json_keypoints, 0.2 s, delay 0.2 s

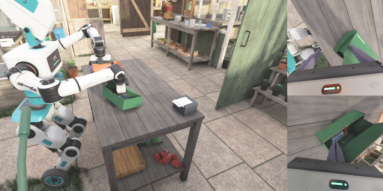R 574 -169 137, 11 54 -83, -3 84 54, 3. L 432 12 162, 1 0 -100, 100 -3 1, 127. Base. Camera 581 -1070 689, 11 84 -54, 99 -13 1
{"right": {"points": [560.8, -234.0, 236.9, 574.5, -179.0, 130.4, 573.8, -159.4, 143.0]}, "left": {"points": [431.3, 12.0, 282.3, 505.8, 9.8, 162.8, 358.5, 14.5, 161.8]}, "base": [0.0, 0.0, 0.000]}

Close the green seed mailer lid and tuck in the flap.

{"right": {"points": [589.3, -151.2, 171.8, 591.9, -78.4, 75.9, 592.3, -63.5, 89.3]}, "left": {"points": [433.2, 11.9, 281.0, 506.7, 9.6, 160.9, 359.7, 14.4, 161.0]}}
